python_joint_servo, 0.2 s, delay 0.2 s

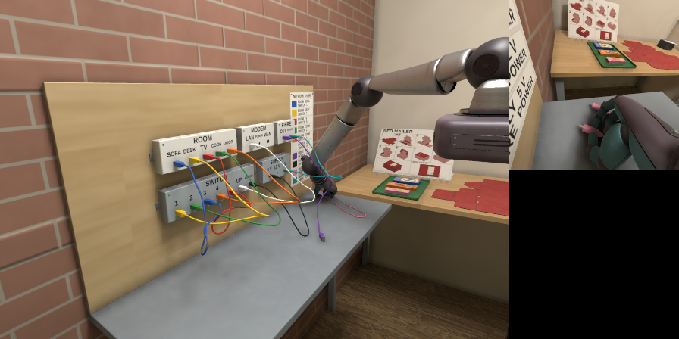R joints 22 97 12 46 102 -53 -13, 622 -307 822, 35 -23 -91, -54 -84 0, 1, tips 18 34 107, 20 55 109, 7 45 63, -10 42 56, -22 41 51. Torso joints 909. Base. Camera 56 868 1278, 61 -75 -24, -78 -62 -4
arm.servo_j([0.377, 1.694, 0.203, 0.807, 1.773, -0.920, -0.222])
arm.gripper.move(0.001)
arm.move_thumb(0.018, 0.034, 0.107)
arm.move_index(0.020, 0.055, 0.109)
arm.move_middle(0.007, 0.045, 0.063)
arm.move_ring(-0.010, 0.042, 0.056)
arm.move_little(-0.022, 0.041, 0.051)
torso.move(0.909)
base.move(0.000, 0.000, 0.000)

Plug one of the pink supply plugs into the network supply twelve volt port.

arm.servo_j([0.431, 1.452, 0.122, 1.213, 1.602, -0.742, -0.131])
arm.gripper.move(0.000)
arm.move_thumb(0.020, 0.047, 0.100)
arm.move_index(0.021, 0.041, 0.100)
arm.move_ring(-0.011, 0.043, 0.056)
arm.move_little(-0.021, 0.041, 0.051)
